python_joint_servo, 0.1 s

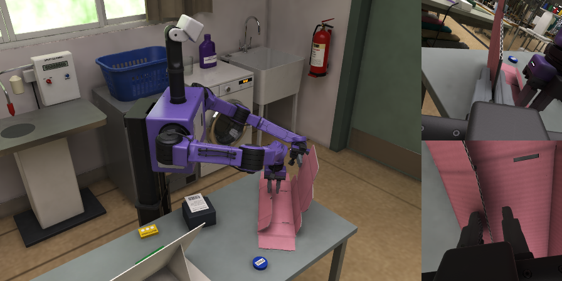R joints 86 3 66 78 -65 -78 6, 449 55 853, -3 0 -100, 100 3 -3, 28. L joints 49 35 116 50 7 -93 -70, 577 146 943, 2 -100 -1, -97 -2 24, 6. Torso joints 812. Base. Camera 401 -1347 1889, -15 86 -49, 99 15 -3
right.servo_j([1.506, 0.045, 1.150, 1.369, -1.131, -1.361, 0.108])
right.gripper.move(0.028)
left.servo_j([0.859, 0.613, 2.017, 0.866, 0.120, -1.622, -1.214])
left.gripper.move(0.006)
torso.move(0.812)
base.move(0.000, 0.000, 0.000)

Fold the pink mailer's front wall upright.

right.servo_j([1.471, 0.025, 1.133, 1.312, -1.174, -1.328, 0.080])
right.gripper.move(0.026)
left.servo_j([0.869, 0.581, 2.017, 0.806, 0.134, -1.661, -1.202])
left.gripper.move(0.004)
torso.move(0.811)
